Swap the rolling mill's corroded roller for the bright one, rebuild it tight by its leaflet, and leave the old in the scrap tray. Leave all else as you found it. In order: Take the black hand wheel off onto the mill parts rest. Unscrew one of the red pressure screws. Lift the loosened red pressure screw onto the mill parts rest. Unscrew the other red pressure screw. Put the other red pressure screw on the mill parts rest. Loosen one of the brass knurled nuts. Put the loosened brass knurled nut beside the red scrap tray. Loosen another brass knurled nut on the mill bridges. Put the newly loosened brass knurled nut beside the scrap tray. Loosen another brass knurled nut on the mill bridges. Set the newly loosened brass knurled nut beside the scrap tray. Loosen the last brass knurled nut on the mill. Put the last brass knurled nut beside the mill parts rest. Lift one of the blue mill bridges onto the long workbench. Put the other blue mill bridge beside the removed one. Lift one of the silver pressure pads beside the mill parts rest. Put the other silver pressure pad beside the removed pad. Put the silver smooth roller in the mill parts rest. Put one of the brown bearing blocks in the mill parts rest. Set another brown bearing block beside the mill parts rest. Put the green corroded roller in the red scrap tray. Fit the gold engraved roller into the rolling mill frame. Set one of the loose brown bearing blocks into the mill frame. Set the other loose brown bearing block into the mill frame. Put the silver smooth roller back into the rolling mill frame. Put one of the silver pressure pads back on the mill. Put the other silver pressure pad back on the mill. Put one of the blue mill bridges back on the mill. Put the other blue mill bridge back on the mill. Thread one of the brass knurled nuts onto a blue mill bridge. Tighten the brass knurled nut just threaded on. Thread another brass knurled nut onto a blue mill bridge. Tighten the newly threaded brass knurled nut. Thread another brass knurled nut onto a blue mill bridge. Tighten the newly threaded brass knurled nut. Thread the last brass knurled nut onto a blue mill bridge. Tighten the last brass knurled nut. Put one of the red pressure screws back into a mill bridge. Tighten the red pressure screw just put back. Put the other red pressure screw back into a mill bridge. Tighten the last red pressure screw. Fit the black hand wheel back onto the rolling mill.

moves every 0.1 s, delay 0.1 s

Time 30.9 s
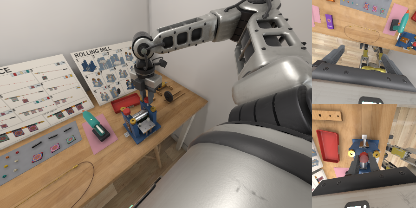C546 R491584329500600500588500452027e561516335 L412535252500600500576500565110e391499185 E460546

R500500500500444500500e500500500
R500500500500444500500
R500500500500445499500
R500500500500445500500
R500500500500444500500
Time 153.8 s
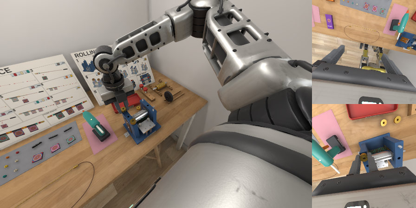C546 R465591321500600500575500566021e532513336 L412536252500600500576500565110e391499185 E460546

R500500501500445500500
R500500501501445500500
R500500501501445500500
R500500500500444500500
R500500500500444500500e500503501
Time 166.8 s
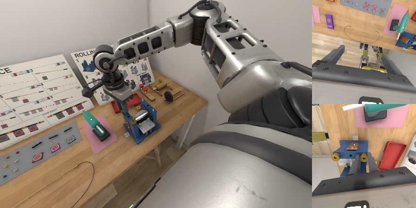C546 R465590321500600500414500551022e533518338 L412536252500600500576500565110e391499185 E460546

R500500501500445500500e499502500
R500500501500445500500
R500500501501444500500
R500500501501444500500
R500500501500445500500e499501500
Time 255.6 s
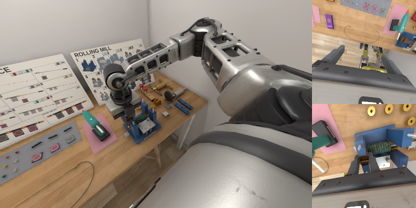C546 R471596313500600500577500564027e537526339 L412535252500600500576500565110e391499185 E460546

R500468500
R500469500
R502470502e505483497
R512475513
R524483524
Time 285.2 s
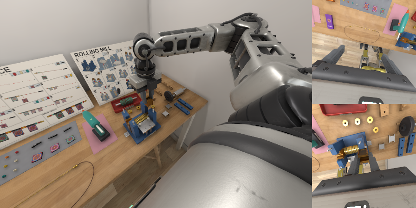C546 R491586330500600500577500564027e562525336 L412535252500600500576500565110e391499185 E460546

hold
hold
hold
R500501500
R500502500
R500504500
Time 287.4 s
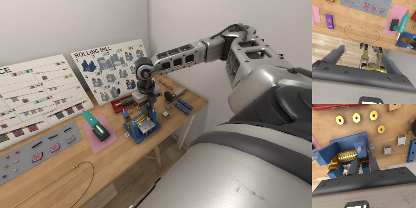C546 R490602329500600500577500564027e560530337 L412535252500600500576500565110e391499185 E460546

R500500500500500500540
R500500500500500500533
hold
hold
hold
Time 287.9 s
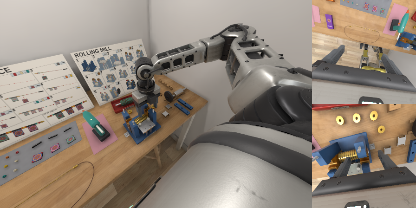C546 R490602329500600500577500564081e560530337 L412535252500600500576500565110e391499185 E460546

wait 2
R501496501
R505481506
R512468513
R522470523
R530479533
R534490538
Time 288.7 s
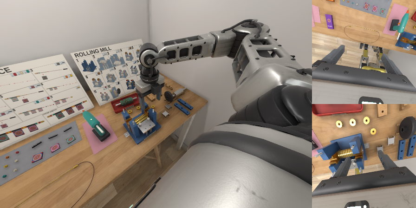C546 R496591335500600500577500564081e568528335 L412535252500600500576500565110e391499185 E460546

R536498540
R536505540
R536509540
R536512539
R535514538
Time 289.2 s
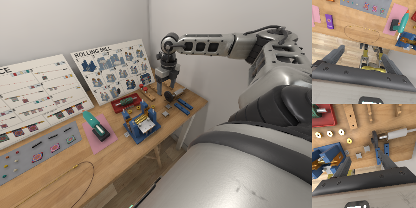C546 R515591356500600499577501564081e581531328 L412535252500600500576500565110e391499185 E460546

R534517538
R533520537e501501499
R529523532
R522524525
R512516514
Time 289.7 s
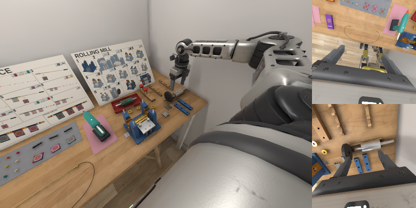C546 R533601376500600499577501564081e583534327 L412536252500600500576500565110e391499185 E460546

R504505505
hold
hold
R499509500
R499517500500501500500
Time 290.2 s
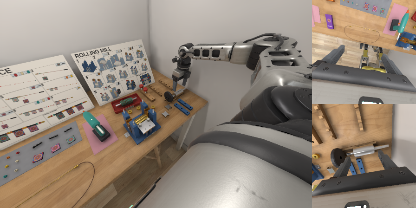C546 R536605380500600500577500564081e583535327 L412536252500600500576500565110e391499185 E460546

R499520500
R499518500
R500512500
hold
hold
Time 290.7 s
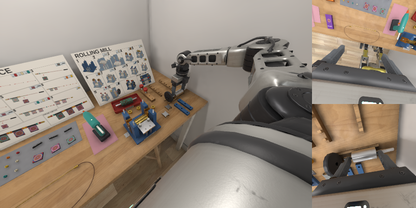C546 R536614380500600500577500563081e581536328 L412536252500600500576500565110e391499185 E460546

hold
R500500500501500500460
R500500500500500500460
R500500500500500500460
R500500500500500500490
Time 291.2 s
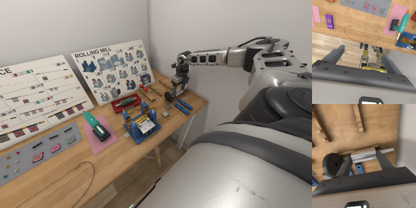C546 R536614380500600500577500564071e581536328 L412536252500600500576500565110e391499185 E460546

R500495500500500500490
R500488500500500500490
R500481500
R499478500
R498471498
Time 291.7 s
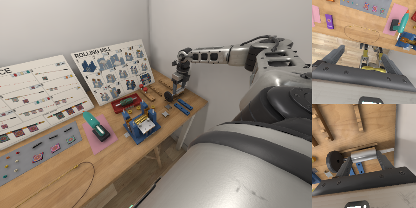C546 R536609380500600500577500563071e582536327 L412536252500600500576500565110e391499185 E460546

R495462495
R489458489
R482460482
R476465475
R472472470e496492501
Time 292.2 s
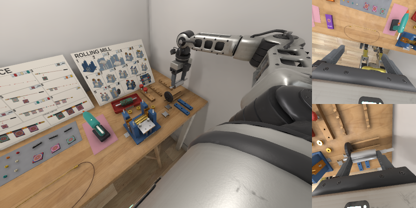C546 R530590374500600500577500564071e584533326 L412536252500600500576500565110e391499185 E460546

R469478467e493491504
R467482465
R466487464
R466490464
R466493464
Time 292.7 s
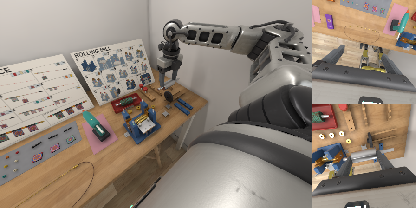C546 R513580356500600500577500563071e581529328 L412535252500600500576500565110e391499185 E460546

R465496463
R465498463e476490511
R466500464e472489511
R466502464e468491511
R467505464e465492510
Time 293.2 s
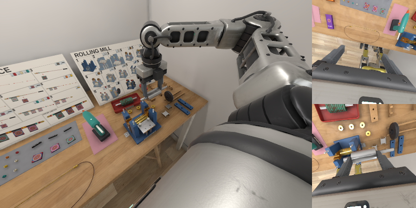C546 R494580336500600500577500563071e568524334 L412535252500600500576500565110e391499185 E460546

R469508467
R473512471
R481511480
R492505491
hold
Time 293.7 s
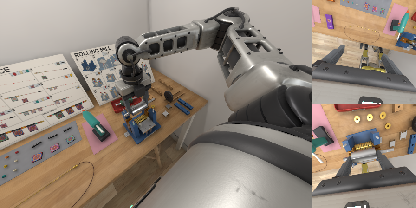C546 R481585321500600500577500564071e551522338 L412535252500600500576500565110e391499185 E460546

hold
hold
R500499500
R500502500
R500512500
R500522500
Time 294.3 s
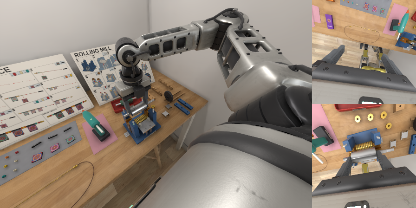C546 R481586321500600500577500564071e550523338 L412535252500600500576500565110e391499185 E460546

R501520500
R501513500
R500509500
R500508500
R500504500
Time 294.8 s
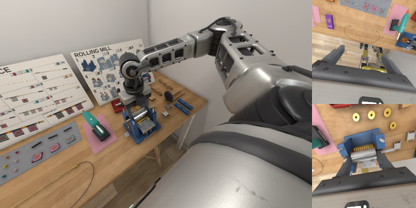C546 R481596321500600500577500564071e550527339 L412535252500600500576500565110e391499185 E460546

hold
hold
R500500499500500500510
R500500500500500500509
hold
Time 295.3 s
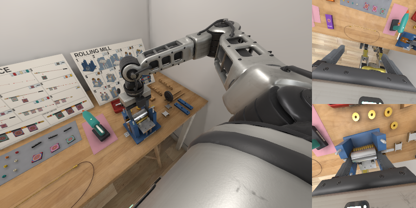C546 R481598321500600500577500564081e549528339 L412535252500600500576500565110e391499185 E460546

R500500500
R500498500
R500487500
R502475500
R509467503502500502500
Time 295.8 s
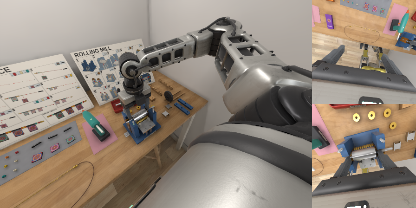C546 R481594321500600500577500564080e550527339 L412535252500600500576500565110e391499185 E460546

R517465508505500504500e528486493
R530472513507500505500e542491488
R540482517508500506500
R545495519508500507500
R544508519508500507500
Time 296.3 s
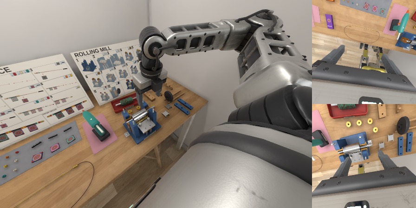C546 R498580329489599513577500564080e576526331 L412535252500600500576500565110e391499185 E460546

R539523516508500506500
R532534514508500505500
R523542510507500505500
R516546507506500504500
R509544505505500503500
